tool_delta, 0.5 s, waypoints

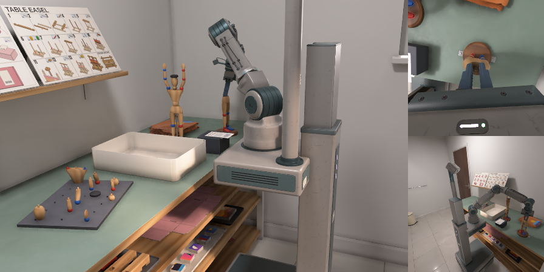R 100 348 2017, -23 97 4, 18 0 98, 12. Base. Camera 564, -1 27 96, 100 3 0

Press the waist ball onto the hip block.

R474483477500501500500 B500500501
